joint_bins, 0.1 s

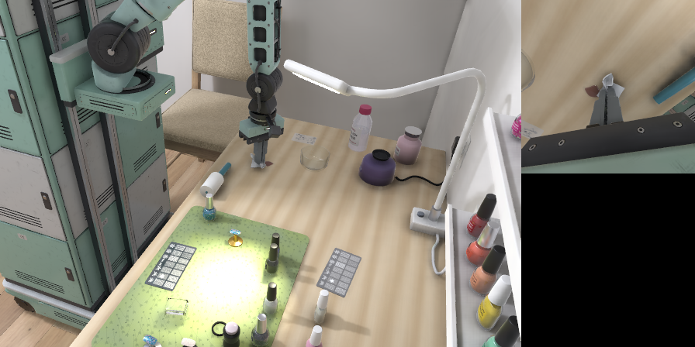R joints -17 42 -2 134 17 4 36, 550 -28 23, 0 0 -100, -60 -80 0, 2. Torso joints 652. Camera 837 -954 674, -24 77 -59, 94 33 5

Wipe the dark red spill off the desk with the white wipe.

124 130 127 124 130 130 130 2 128
